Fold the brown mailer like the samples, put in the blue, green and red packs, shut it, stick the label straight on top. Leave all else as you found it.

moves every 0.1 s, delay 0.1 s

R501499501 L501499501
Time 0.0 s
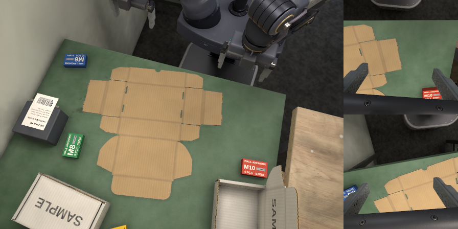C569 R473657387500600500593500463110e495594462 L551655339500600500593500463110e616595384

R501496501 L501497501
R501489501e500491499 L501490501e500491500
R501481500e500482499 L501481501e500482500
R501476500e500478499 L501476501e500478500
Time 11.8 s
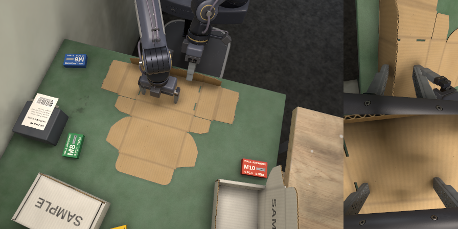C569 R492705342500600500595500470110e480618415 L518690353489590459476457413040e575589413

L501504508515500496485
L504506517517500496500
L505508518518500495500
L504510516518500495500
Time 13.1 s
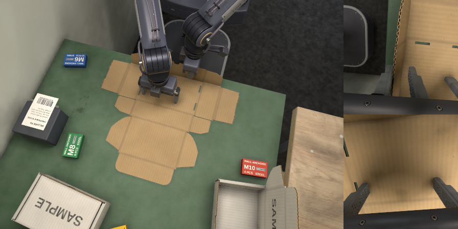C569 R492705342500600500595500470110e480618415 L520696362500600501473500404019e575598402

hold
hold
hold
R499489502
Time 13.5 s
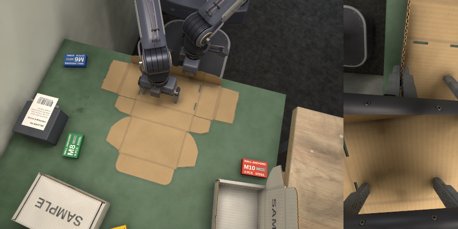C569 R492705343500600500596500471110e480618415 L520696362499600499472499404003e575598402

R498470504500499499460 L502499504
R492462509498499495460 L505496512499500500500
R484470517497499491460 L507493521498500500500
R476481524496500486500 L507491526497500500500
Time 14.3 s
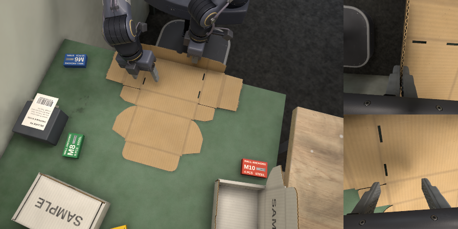C569 R478689356528596492592471473070e454601435 L524691375498600494473494404002e583589414

R472492528495500483500 L507491525498500500500
R475501524496500484500 L508491525497500501500
R481511518496500484500 L509491525497500501500
R491524510496500486500 L508491525497501501500
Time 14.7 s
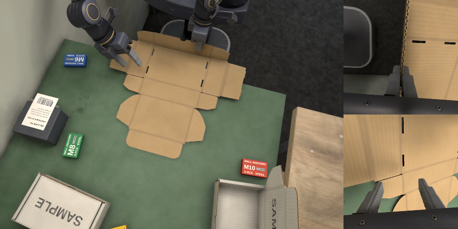C569 R466688367551585485581447476060e439602446 L528687386497599490472489405002e588584423

R500531503497500489500 L507492523
R512522498499500494500 L505495514499500500500
R519505495
R517488496
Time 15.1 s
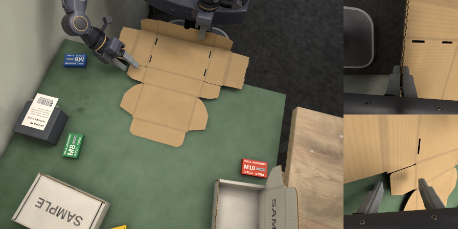C569 R467697368562577482573436478060e433609444 L530685393496599487472486405002e591583428

R511478498 L501501500501500500500
R514478498 L499510500504501500500
R521485495 L499520499507501498500
R527491492 L499524498509501497500
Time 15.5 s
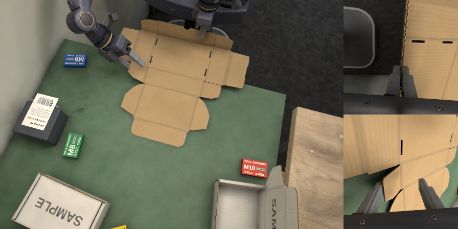C569 R474690366561577482574436478060e438604444 L530688393497600491472490404002e588584424

R533494491 L500523498509500498500
R537500491 L500514499505500499500
R537508490 L501505500
R531518492
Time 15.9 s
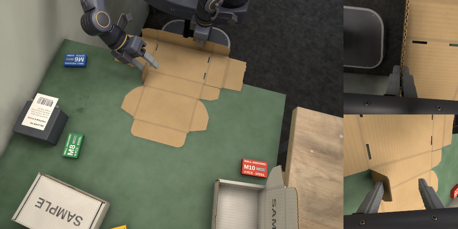C569 R488689362561577482574436478060e443605438 L530696392500600500472500404002e585587417

R522522494
R512517498
R503505500500500500500
R494490503505500504500
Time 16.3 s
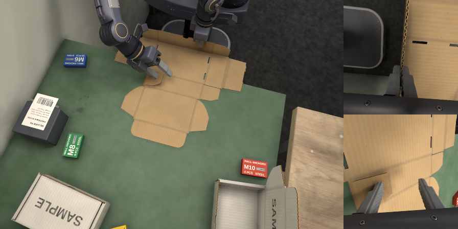C569 R496696359561577482574436478060e445608434 L530696392500600500472500404002e585587417

R486479504511499508500
R482478504513499510500
R480484505513498511500 L500500501501501499500
R479490507512497512500
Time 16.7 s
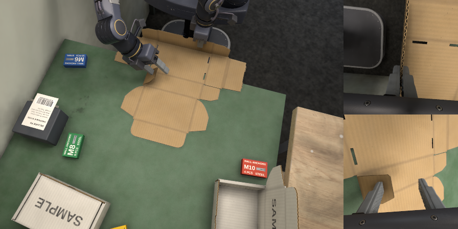C569 R490689361552585495581449470060e452604433 L530696392500600500472500404002e585587417

R478494507512497512490
R478496506512498512500
R481497505512497512500
R488499501512496511500
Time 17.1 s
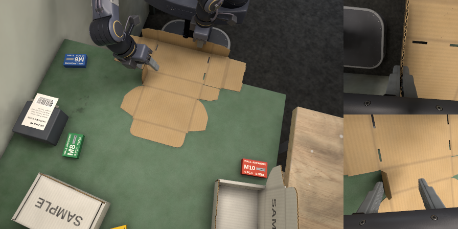C569 R482687363538592511588467466059e456605430 L530696392500600501472501404002e585587417

R493501497512495511500
R495502494512495511500
R497503495512495510480
R498507499510496508500
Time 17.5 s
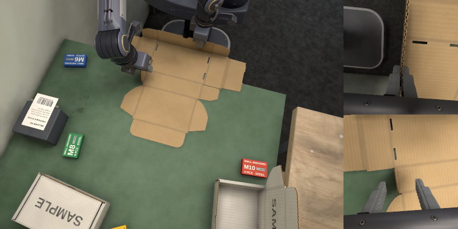C569 R477687361520593532595491469043e466616418 L530696392500600501472500404002e585587417

R500510502507497506500
R500506502503499503500
hold
hold
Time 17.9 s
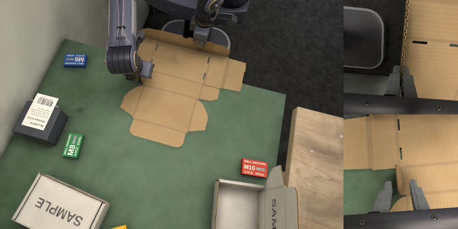C569 R477690361512591541596500472030e469621414 L530696392500600501472501404002e585587417

R500500502500500500470
hold
hold
hold
hold
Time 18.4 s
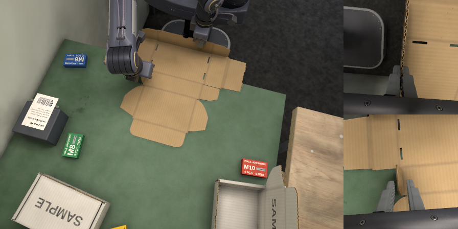C569 R477691361512590541596500472006e469621414 L530696392500600501472501404002e585587417

hold
hold
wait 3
R499500501 L501500502
hold
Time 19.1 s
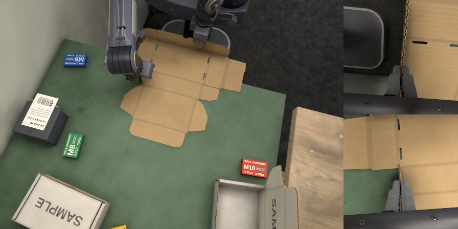C569 R477691361512590541596500472002e469621414 L530696392500600501471500404002e585587417

hold
hold
R498497502492500500500 L500499499501500499500
R497494503484500500500 L499498496502500499500
R497492504480500500500 L498497494503500498500
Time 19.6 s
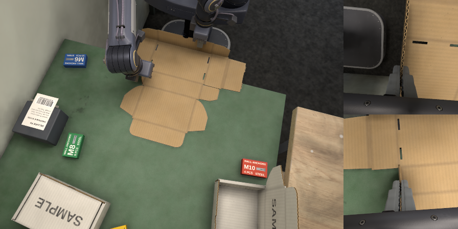C569 R477690362513593534596497472002e467613420 L529696391500600501471501404002e585587416

R498492504480499500500 L498498494503500498500
R498493504481498500500 L498498494502499499500
R498494505480498500500 L498498493502499499500
R498495505480497500500 L498498493502499500500
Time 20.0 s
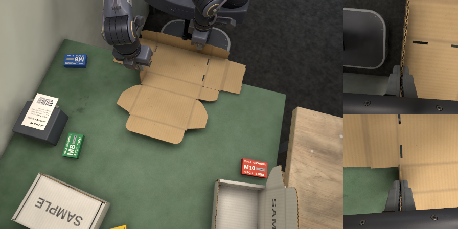C569 R476687363513599506596489475002e462598434 L529695388502600505471505404002e583589413

R499496505481497500500 L498498493502499500500
R499498505481496500500 L498498493502499500500
R499499506482495501500 L498498493502499500500
R498500506482495501500 L498498493501499500500
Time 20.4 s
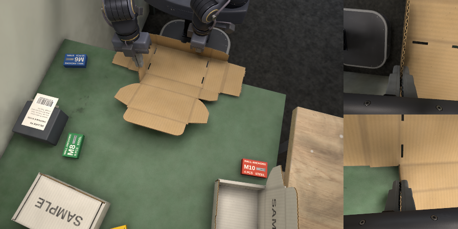C569 R475686365513597481597483482002e459592444 L528695386503600508471509405002e582590411

R499501505481495501500 L498499493501499499500
R499502505481495502500 L498500493
R499503504482495503500 L498500493
R500504504483496504500 L498499494
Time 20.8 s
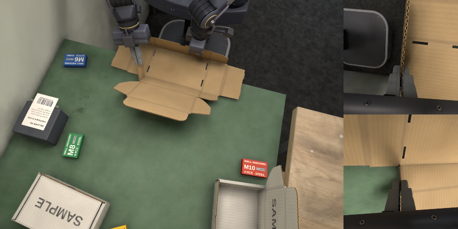C569 R474687366513588455598481492002e456588455 L527695383504599511471512405002e581592409

R501506504483498506500 L498500494
R503506504483501507500 L499500493
R505506504485503507500 L499501493
R506506503486506508500 L499500494
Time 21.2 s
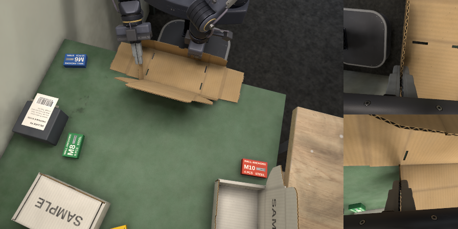C569 R474689368509574434599487498002e463585456 L526695380504599511471512405002e580593407

R506506502487509509500 L498500495
R507507501488511508500 L498501495
R507509499488512508500 L498501494
R506510499488512507500 L498501495
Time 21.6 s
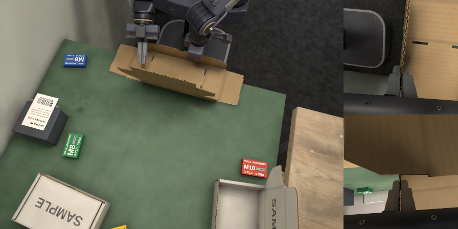C569 R477691369489556418599496484002e498588446 L525696377504599511471511405002e579595405

R505510499489511506500e562532483 L498500496
R503508499494507503500 L499500499496500501500
R501505499499503501500 L500500502492500503517
R500505500500501500500 L500499503
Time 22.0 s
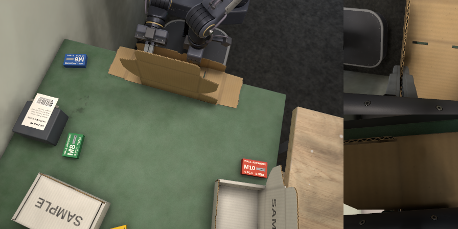C569 R479694369475542413596500472002e515597442 L525696375502600508471509405002e579595406

R500505500499500500500 L500499502498499500500
R500505500
R500504500501500500500 L500499501500500500500
hold
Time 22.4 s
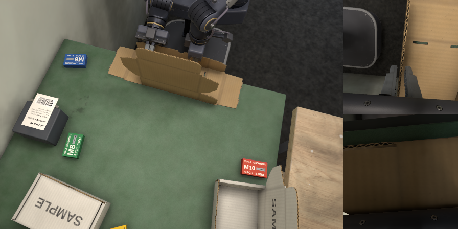C569 R479694369474540412596500472002e516599441 L525696376501600502472503404019e580593408

hold
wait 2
L520500494498500500510
L540500488497500501500
L550499486497499502500
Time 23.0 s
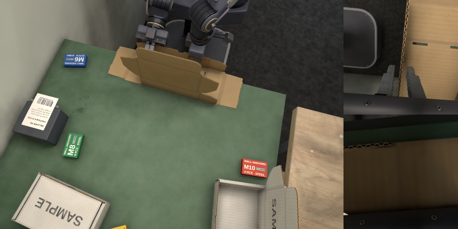C569 R479694369474539412596500472002e516599440 L531696374500600501471501404019e585592410

L545500485496499502500
L527503479496498503500
L507505473496495506500
L489506472496491508500
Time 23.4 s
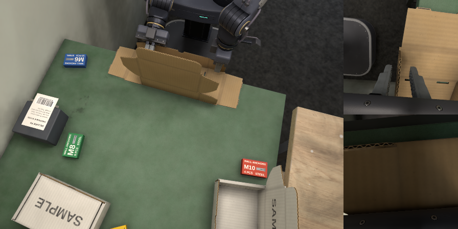C569 R479694369474539412596500472002e516599440 L546697366495600496474495404030e593592411

L478505476497488509500
L470505485500487509500
L466506495503486508500
L465506507507485507500
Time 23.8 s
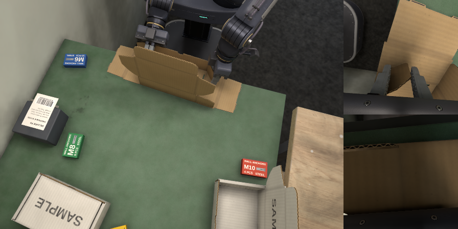C569 R478694369473540412596500471003e516599440 L539699357486599493489491401034e591594407

L467506516510485507500
L479503521511486505500
L487501523511488503500
L493500519507492502500
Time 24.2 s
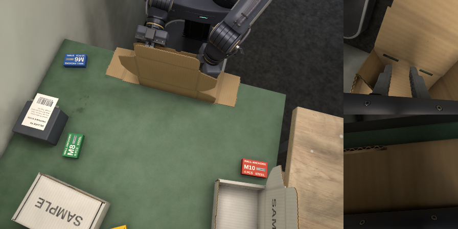C569 R478694369474541412596500472002e516598441 L527701363478598504512507401029e586597403

L497499511502496502471
L500495495496497506500
L502491480492495511500
L505489473490493513500
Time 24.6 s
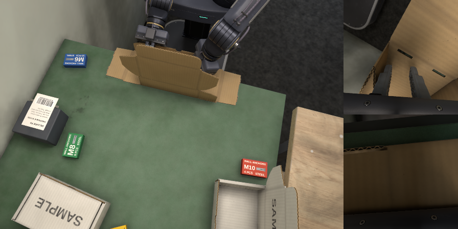C569 R479695369475541412596500472002e516598440 L525700364471596502519508402018e590596405

L508490472491493513500
L519493474496494512500
L531496476501495512500
L539498478505496513500
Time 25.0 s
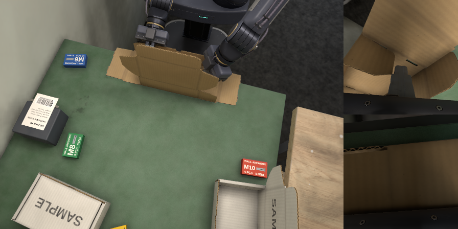C569 R479695369475541412596500472002e516598440 L532697352454588490528504404000e603599405

L540499477507497512500
L532500471508497510500
L519502465509496508500
L501503466509495505500
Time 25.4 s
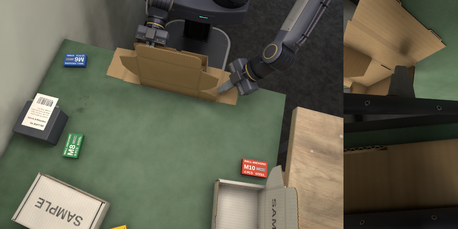C569 R479695369475541412596500472002e516598441 L547697340441580497531519407000e614610400

L487503473509495503500
L478502490506494501500
L477501507502493500500
L485499522497493501500
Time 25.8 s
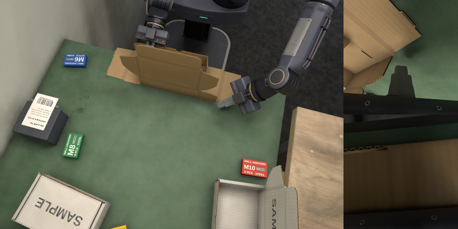C569 R479695369475541412596500472002e516598441 L542698331437578501536530412000e609616393

L495499530493493501500
L495498532489493499500
L488498530487492497500
L480497526487491497500
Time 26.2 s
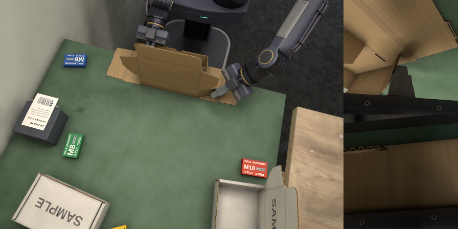C569 R479695369475541412596500472002e516598440 L538698343438577484547520414000e611604404

L474496521488491497500
L470494512489491497500
L468494504491490497500
L468495495493489498500
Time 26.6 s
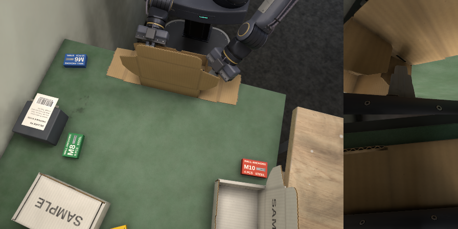C569 R479695369475541412596500472002e516598440 L528697350445576465558505418000e603597407

L473495488495490499500
L483496488497494499500
L494496495500497500500
L511486509503494504500
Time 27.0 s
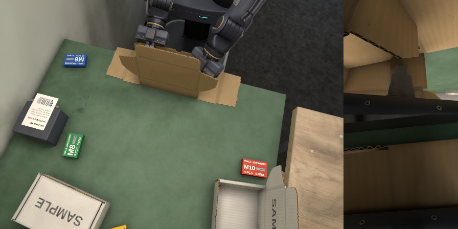C569 R479694369474541412596500471002e516598441 L517695347452574452568498427000e583592409

L527476522505490507540
L537477525506488508500
L542485521506488508500
L542496515506488508500
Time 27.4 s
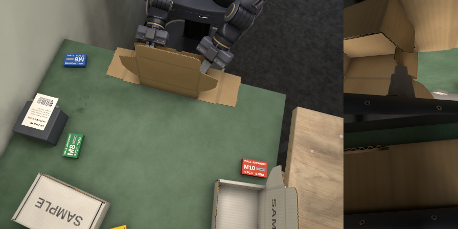C569 R479695369474541412596500472002e516598440 L527688353452573451577508436000e593587419

L542503513506488507500
L538511518506487507500
L534519526506486507500
L532526532506486507500
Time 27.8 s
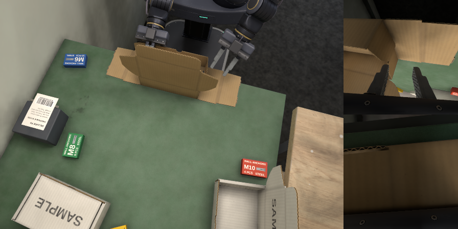C569 R479695369474540412596500472002e516599440 L546690361453572448586524456040e613589428

L529529535507486507500
L521521527505489505500
L508509512502495502500
L501502503
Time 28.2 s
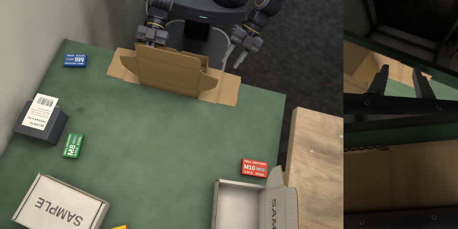C569 R479695369474541412596500472002e516599440 L556699373456572446590534472040e622594428

hold
L500499501
hold
L499503501
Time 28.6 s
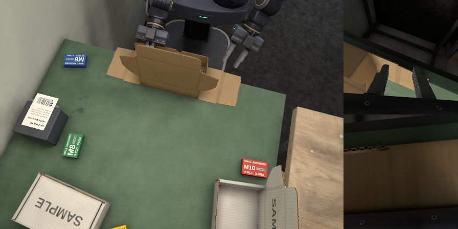C569 R479695369474541412596500472002e516599440 L557700373457572446590534473040e622594428

L495521500500499501500
L491538497501498502500
L489539485501499502500
L488527476500500502500
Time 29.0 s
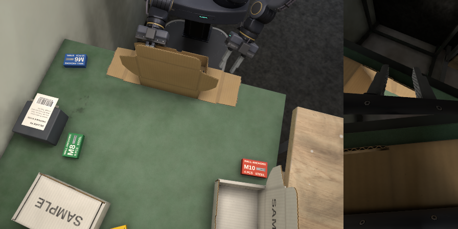C569 R479695369474541412596500472002e516598440 L554713370456572446590537475040e626608411

L490499483501500505500
L493472496502500508500
L492459503502500509500
L488458504502500509500
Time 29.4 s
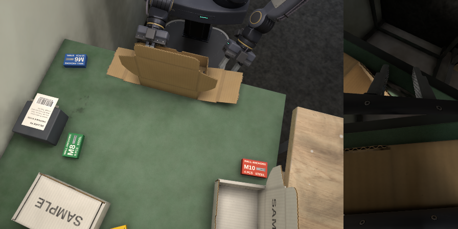C569 R479694369474541412596499471002e516598441 L551708366450569447586545476039e627609411

L483463503502500509500
L482466501502500509500
L483468496502500508500
L484472492502500508500
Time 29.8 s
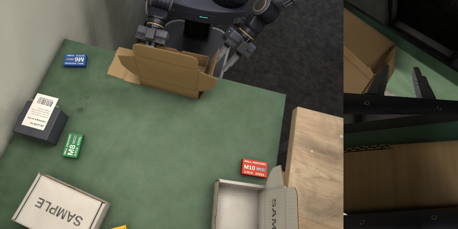C569 R479695369475541412596499472002e515598441 L543691366441563450579557478039e627600424

L477481489502500507500
L471491487
L470499484499501498500
L471505483499502492500
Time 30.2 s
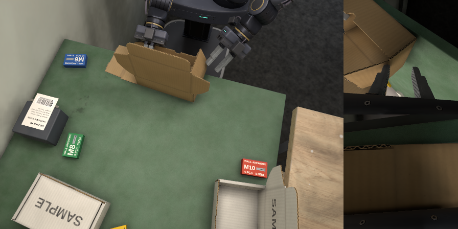C569 R478694369474541413596498471004e515598440 L534686360438562451577560479039e621598419

L479509483499502488500e451484483
L487510484498502487500
L492512485499501486500
L494514488498501485500
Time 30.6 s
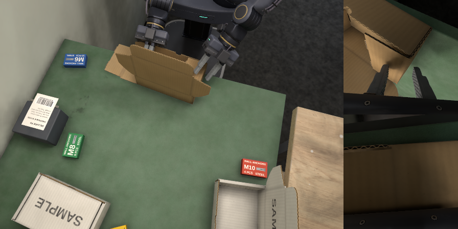C569 R478695369473541413596499471003e516598441 L527689354447570452585548476040e606593414

L496514492496500484500e444489503
L498517496495500482500e440492506
L499517499495500481460e433494512
L500517501494500480500e426498518
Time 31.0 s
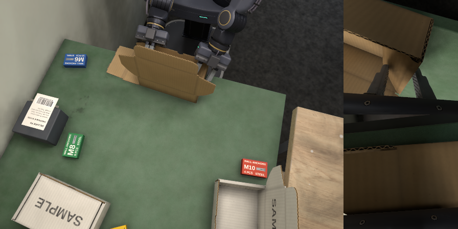C569 R479695369474541413596500471002e516599441 L526695350464577448593526474040e582588416

L501515500494499479500e420503525
L503508499495499484500e439505523
L505501499e475503511
L506500500e497500501
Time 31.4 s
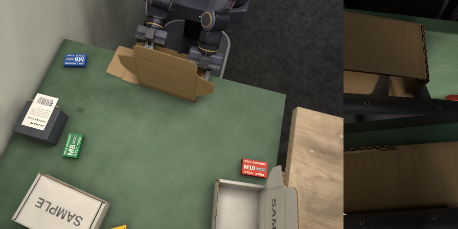C569 R478695369474541412596499471002e516598440 L526699350482580442596502472025e555588424

L509502500e497501500
L507503500e493502502
Le488503503
hold
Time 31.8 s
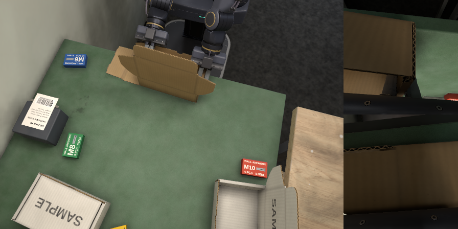C569 R478695369474541412596500471002e516598440 L528699350482580442596501472010e557587423

hold
L501503501500498499497
L501507501
L501511501
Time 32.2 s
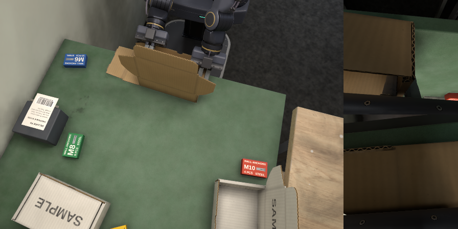C569 R478695369474541412596500471002e516598440 L528699350482579442596501471010e558587423

L501515501501498498508
L501518501501498499508
L501512501500498499508
L501510500
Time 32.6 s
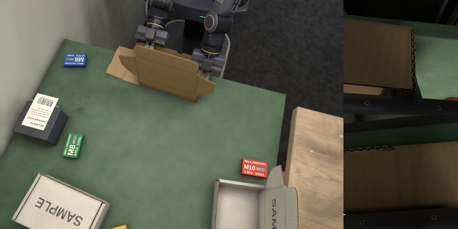C569 R478695369474541412596500471002e516599440 L528702350482581444596501472011e558589420

hold
hold
hold
hold
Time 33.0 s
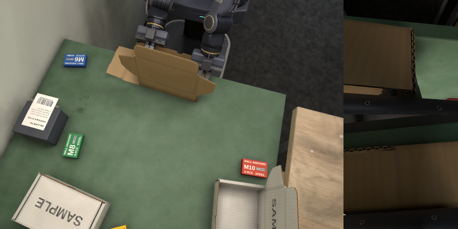C569 R478695369474541412596500471002e516599440 L529702350483581444596501472011e556589421

R502501500500499500514 L500508500498498500490
hold
hold
hold
hold
